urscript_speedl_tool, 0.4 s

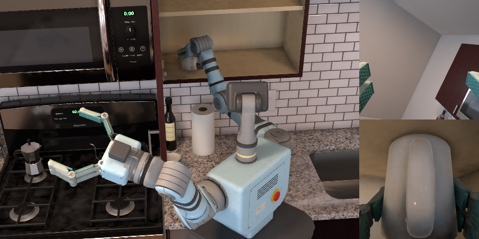R 14 898 2064, -22 53 82, -96 0 -27, 75. L -245 548 865, -92 -30 25, 36 -44 82, 120. Camera 1435, -2 51 86, 100 3 0

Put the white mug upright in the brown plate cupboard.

speedl(in_tool([0.002, -0.002, 0.002, 0.00, 0.00, 0.00]), a=5) # right
rq_move(26) # right
speedl(in_tool([0.000, 0.000, 0.000, 0.00, 0.00, 0.00]), a=5) # left
rq_move(0) # left
